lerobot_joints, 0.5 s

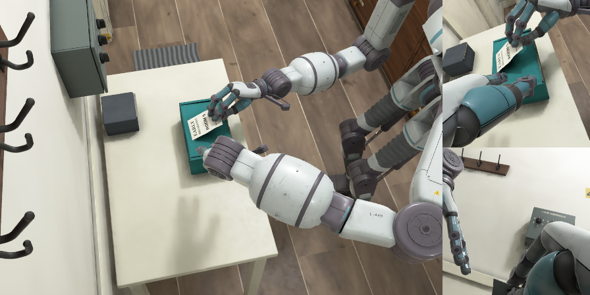R joints 17 5 -26 108 9 -1 5, 661 99 149, 76 51 -40, 44 6 90, 0, tips 22 48 153, 30 64 154, 6 67 154. L joints 78 63 -65 99 92 -73 -31, 646 343 170, -19 20 -96, -42 87 26, 57, tips 88 -108 106, 46 -178 119, 8 -194 121. Torso joints 509. Base. Camera 713 953 1331, -4 -53 -85, -100 6 1
{"right_j1.pos": 16.8, "right_j2.pos": 4.8, "right_j3.pos": -25.9, "right_j4.pos": 108.0, "right_j5.pos": 9.2, "right_j6.pos": -1.2, "right_j7.pos": 4.9, "right_grip.pos": 0, "right_thumb_x.pos": 21.7, "right_thumb_y.pos": 48.4, "right_thumb_z.pos": 153.5, "right_index_x.pos": 29.9, "right_index_y.pos": 63.8, "right_index_z.pos": 154.0, "right_middle_x.pos": 5.6, "right_middle_y.pos": 66.6, "right_middle_z.pos": 153.9, "left_j1.pos": 78.3, "left_j2.pos": 62.6, "left_j3.pos": -64.7, "left_j4.pos": 98.6, "left_j5.pos": 91.6, "left_j6.pos": -73.1, "left_j7.pos": -31.4, "left_grip.pos": 48, "left_thumb_x.pos": 88.3, "left_thumb_y.pos": -108.1, "left_thumb_z.pos": 106.5, "left_index_x.pos": 46.4, "left_index_y.pos": -177.8, "left_index_z.pos": 118.6, "left_middle_x.pos": 8.2, "left_middle_y.pos": -194.0, "left_middle_z.pos": 120.6, "t1.pos": 508.5, "forward.pos": 0.0, "left.pos": 0.0, "turn_left.pos": 0.0}

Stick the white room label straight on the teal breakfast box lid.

{"right_j1.pos": 16.3, "right_j2.pos": 5.3, "right_j3.pos": -26.3, "right_j4.pos": 106.5, "right_j5.pos": 9.3, "right_j6.pos": 1.0, "right_j7.pos": 5.0, "right_grip.pos": 1, "right_thumb_x.pos": 21.6, "right_thumb_y.pos": 46.1, "right_thumb_z.pos": 153.7, "right_index_x.pos": 29.9, "right_index_y.pos": 65.9, "right_index_z.pos": 154.1, "right_middle_x.pos": 5.6, "right_middle_y.pos": 69.4, "right_middle_z.pos": 153.8, "left_j1.pos": 78.3, "left_j2.pos": 62.6, "left_j3.pos": -64.7, "left_j4.pos": 98.6, "left_j5.pos": 91.6, "left_j6.pos": -73.1, "left_j7.pos": -31.4, "left_grip.pos": 48, "left_thumb_x.pos": 87.8, "left_thumb_y.pos": -108.8, "left_thumb_z.pos": 106.5, "left_index_x.pos": 47.1, "left_index_y.pos": -180.7, "left_index_z.pos": 114.4, "left_middle_x.pos": 8.2, "left_middle_y.pos": -194.3, "left_middle_z.pos": 120.9, "t1.pos": 508.5, "forward.pos": -0.1, "left.pos": -0.1, "turn_left.pos": 0.0}
